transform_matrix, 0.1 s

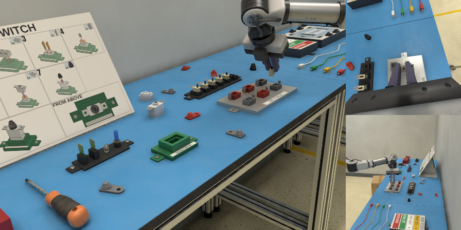R 694 -406 80, -17 -58 -80, -95 31 -2, 14. Base. Camera 599 644 379, 34 -85 -40, -94 -35 -6
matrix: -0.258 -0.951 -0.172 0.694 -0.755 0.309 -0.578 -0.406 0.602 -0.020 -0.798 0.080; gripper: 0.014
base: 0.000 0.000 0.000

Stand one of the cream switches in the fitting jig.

matrix: -0.318 -0.920 -0.228 0.682 -0.732 0.391 -0.559 -0.396 0.603 -0.011 -0.798 0.067; gripper: 0.000
